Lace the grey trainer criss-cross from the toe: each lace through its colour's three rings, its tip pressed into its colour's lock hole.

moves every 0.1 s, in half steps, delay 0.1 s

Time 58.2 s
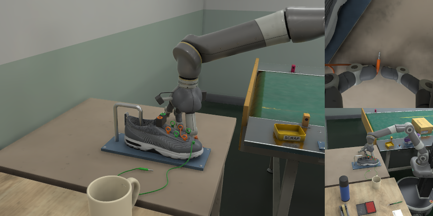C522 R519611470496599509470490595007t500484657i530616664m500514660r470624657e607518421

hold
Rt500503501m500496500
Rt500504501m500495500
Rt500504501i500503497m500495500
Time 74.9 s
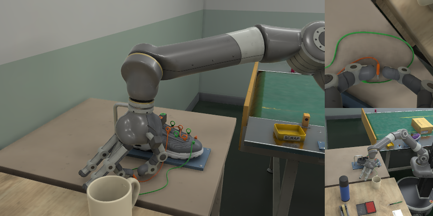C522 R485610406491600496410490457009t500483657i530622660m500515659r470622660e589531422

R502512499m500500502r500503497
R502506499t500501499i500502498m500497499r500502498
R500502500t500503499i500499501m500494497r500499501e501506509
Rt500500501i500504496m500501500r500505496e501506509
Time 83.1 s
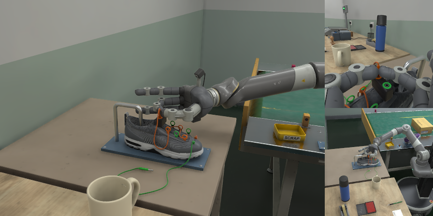C522 R500579438419500441441500581000t500486658i530598675m500510661r470602674e652559471

R501496502i500515491r500514491
R506492505i500520487r500516489
R513488508i500517488r500512491
R517484510i500512491m500500499r500509492
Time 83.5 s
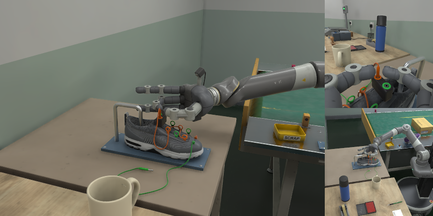C522 R501577439419500441441500581012t500481658i530615665m500517661r470616665e654558471

R518482512i500507494r500506494
R518482515r500505496
R515484511i500503497
R513486508r500505496
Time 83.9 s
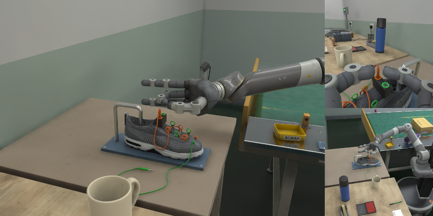C522 R505573442419501441441500581012t500481658i530622659m500517660r470620661e657555469

R508492504r500505496
R501498502i500504497r500503497
R498500501498500501500
Ri500503497r500502498
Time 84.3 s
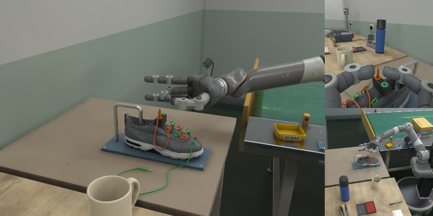C522 R506572443419500441441500581012t500481658i530623658m500517660r470623659e658555469

Ri500501499
R500500497502500499500t500498500m500502500
R495492493507500493500
R489484488514502485500
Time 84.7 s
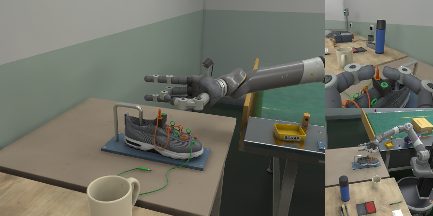C522 R506572443419501441441500581014t500480658i530625657m500517660r470623659e658552468

R482478481522502480500e474410450
R477478477528500473500e463398433
R472480473530500469500
R468484469531500468500
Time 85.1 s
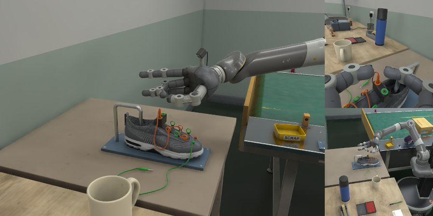C522 R502568439421525443441496580016t500479658i530625657m500519660r470623659e649531454

R467490467533502467500
R464492466535502463500
R463492465535500463500
R465492464534498464500e424472433
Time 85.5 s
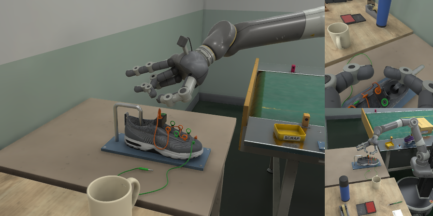C522 R494566432432557454439492579016t500479658i530625657m500519660r470623659e633515433

R466494465535500466500e427492458
R465496468533500467500e423506471
R465500468531498468500e415516476
R467510470530498469500e409526481
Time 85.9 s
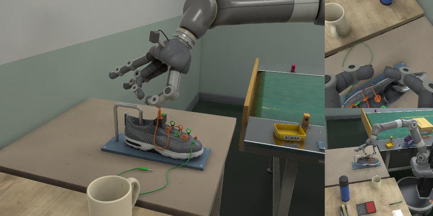C522 R487566424450582470436488576016t500479658i530625657m500519660r470623659e616516426

R467522470529498468500e402536478
R468544471527498469500e405540472
R469566473525498473500e413538466
R476586476522498475500e427538468
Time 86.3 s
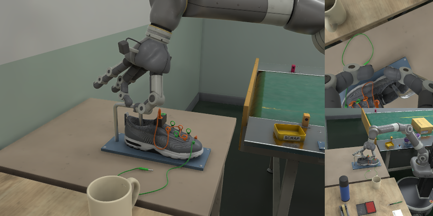C522 R481572419471595488432488573016t500479658i530625657m500519660r470623659e596524420

R479598480520498479500e437538476
R481600484516498481500
R484592484515498482500
R487574485512498486500
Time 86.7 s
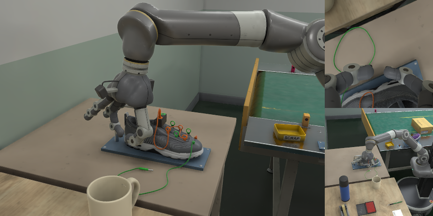C522 R477590415485599500430489571016t500479658i530625657m500519660r470623659e586530416

R490554490510500490500
R497528495
R499510498502500499500
hold
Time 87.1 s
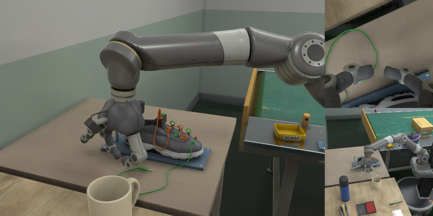C522 R475603413493599507429490570016t500479658i530625657m500519660r470623659e579535412

hold
R502512499t500503500m500497500r500502498
R502522499t500503499i500499501m500497499r500501499
R500528500499498498500t500507497i500494505m500491496r500499501
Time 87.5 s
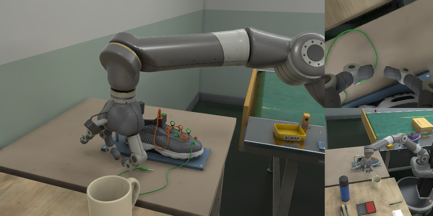C522 R475604413493599507429490570014t500480658i530625657m500518660r470623659e579536412

R500528500t500501499i500499500m500498499r500502498
R500526500t500505498i500496504m500493497r500500499
R500518500t500499501i500503498m500500501r500503497
R500512500t500503500i500497503m500495499r500500499
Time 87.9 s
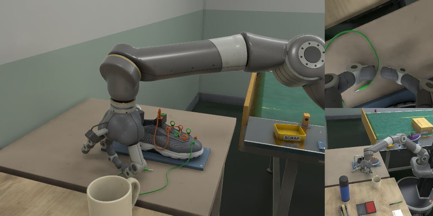C522 R475610413493600507428490569004t500484656i530622659m500512657r470620661e579537413

R500508500t500498502i500502498m500504503r500505496
hold
Rr500505496
Ri500505496r500505496
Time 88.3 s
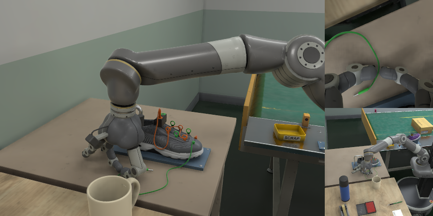C522 R475611413493600507428490569006t500484657i530621660m500514659r470621660e578537414

Rt500498501
Rt500504501i500503497m500496500
Rm500495500
R500502500t500505500
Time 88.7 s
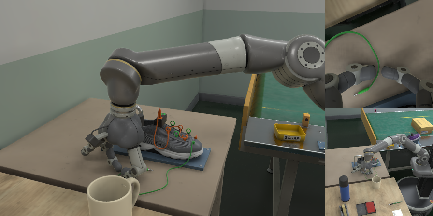C522 R475611413493600507428490569005t500484658i530625657m500513660r470623658e579537414

Rt500504500m500495500
Rt500504500m500496500
Rt500499500m500499500
Rt500501499i500498502m500496498r500500499
R500504500t500503498i500493506m500493496r500497502
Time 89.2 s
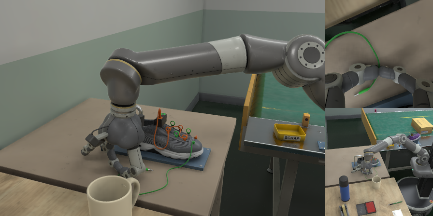C522 R475611413493600507428490569000t500488658i530625657m500509661r470623659e578537414

R500508500t500506497i500493506m500490494r500493505
Ri500492506r500493505
Ri500492506r500495504
Ri500492506r500498502
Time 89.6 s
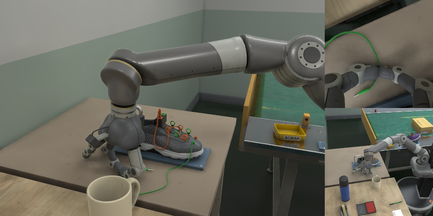C522 R475612413493600507428490569000t500489657i530617663m500507659r470610669e579537414

Ri500492505r500499500
R501504502i500492505r500498501
R498496501i500492505r500497502
R498486501i500492505r500492505
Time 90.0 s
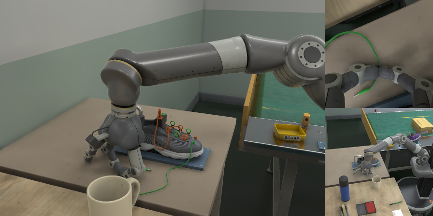C522 R475612413493599507428490569000t500489657i530607670m500507660r470610668e579537414

R495478503i500492505
R493476507i500494503m500491495r500496502
R491482509r500497501
R491488509i500498501r500497501
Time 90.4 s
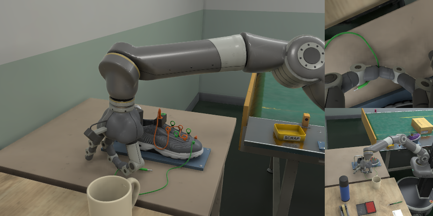C522 R474607414493600507428490569000t500489657i530599675m500507660r470603673e577538412

R493494505i500497501r500496502
Rr500495502
Rr500495502
Ri500499500
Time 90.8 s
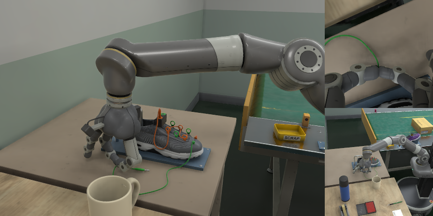C522 R473606415493600507428490569000t500489657i530595676m500507660r470598675e576539412

Rr500497501
R501498494500492500500e503500508
R502498489500484500500
R503502483500478500500
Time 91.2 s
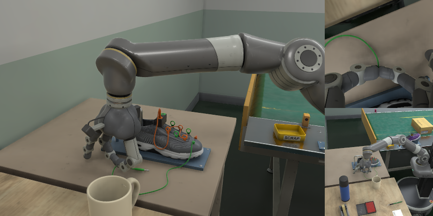C522 R473606414493600506424490565000t500489657i530594676m500507660r470594676e577538413

R504502475500472500500
R504502471500466500500
R505502469500462500500
R507504468498460501500
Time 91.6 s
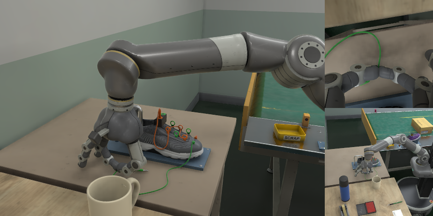C522 R474607407491600505411490544000t500489657i530594676m500507660r470594676e578537413

R509504467498460501500
R508504470500464500500
R507506471500468500500
R508504477500474500500
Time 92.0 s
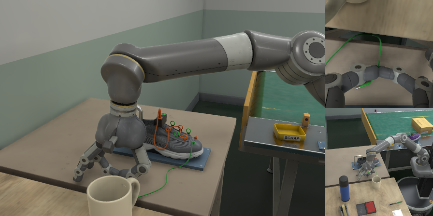C522 R476608401490600502402490517000t500489657i530594676m500507660r470594676e580535414

R507502485500482500500
R503502490500492500500
hold
hold
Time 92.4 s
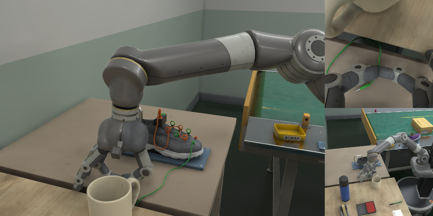C522 R476609398490599501401490509000t500489657i530594676m500507660r470594676e581534414

hold
hold
hold
hold
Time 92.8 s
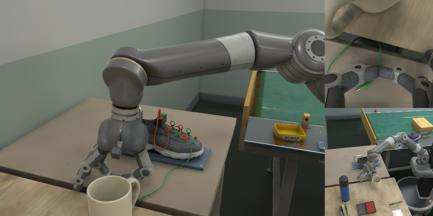C522 R476608398490599501401490509000t500489657i530594676m500507660r470594676e581534414

R501498502t500504498i500503499m500493495r500503499
Rt500498500i500514493m500500498r500513493
R500498500t500492501i500519489m500508500r500522487
R500496500t500490501i500521487m500511500r500520488
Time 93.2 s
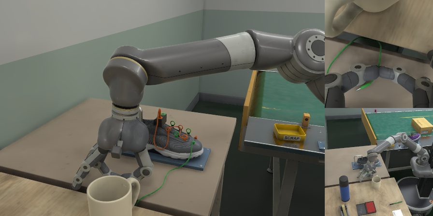C522 R477608398490599501401490509000t500488657i530605671m500509659r470605671e581534414

R503494505500504500500i500518487r500516489
R505490511500512500500i500512491r500511492e506498508
R511486519500522500500i500507494r500508494e510494508
R517484527499532498500
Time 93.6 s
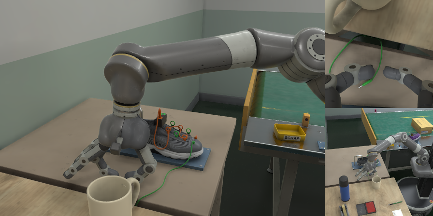C522 R478606401490599502402490518015t500480658i530623658m500518660r470623658e582533415

R522482536499544498500
R526482540500552500500
R526484540500550500500
R522484536500544500500
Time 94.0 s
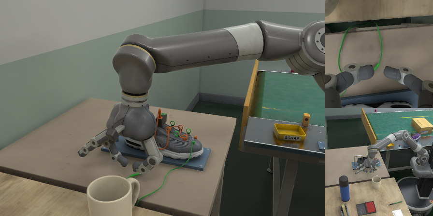C522 R483602409491600505415490552015t500480658i530624657m500518660r470623658e587529415

R518490529500536500500
R514492524500526500500
R508494511500514500500
hold
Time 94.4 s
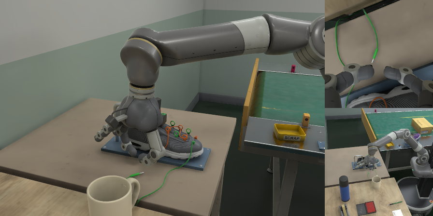C522 R486600414492600506428490568016t500480658i530625657m500518660r470623658e590526415

hold
hold
R495514493500498500500t500503500m500497500
R490528485502496499500t500502499i500499501m500498499r500501499
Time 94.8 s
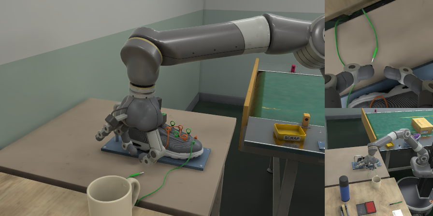C522 R486601414492600506427490568015t500480658i530625657m500518660r470623658e589527415

R485538481502494499500t500503500i500501500m500497500e481518504
R486538483500494500500t500502499i500499501m500498499
R490532490t500501501i500500499m500499501r500502498
R494524492500498500500t500501499i500499501m500497499r500501499
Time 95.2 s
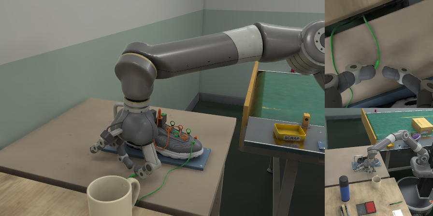C522 R483609410493600507425490565010t500482657i530623659m500515659r470623659e586530416

R497516495t500499501i500502498m500501501r500502498
R502510499t500500501m500500501r500503497
R502506499t500500501i500503497m500501501
R500504500
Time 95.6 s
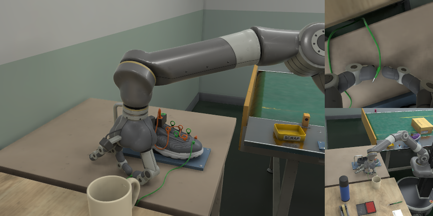C522 R483612409493600507424490565009t500484657i530622659m500515660r470622659e585531416

Ri500504496r500504496
hold
Rt500503501i500503497m500496500r500503497
Rt500504501m500495500
Rm500495500
Rt500503501m500495500r500503497
Rt500503501m500495500
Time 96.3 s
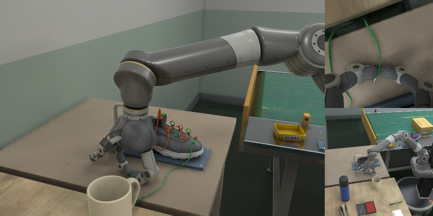C522 R483612409493600507424490565000t500487657i530621660m500511660r470621660e585531416

Rt500503501
Rt500504497i500502498m500490494r500502498
Rt500510492i500498501m500480485r500499501
Rt500516487i500495504m500473478r500495504
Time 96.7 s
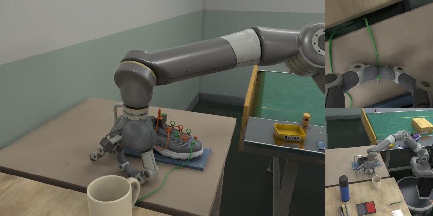C522 R483611409493600507424490565000t500488658i530620661m500509660r470620661e585531416

Rt500516488i500493505m500474480r500493506
R500502503t500518488i500495504m500473480r500492506
R501488502i500497502r500493505
R506472501i500499500r500495503
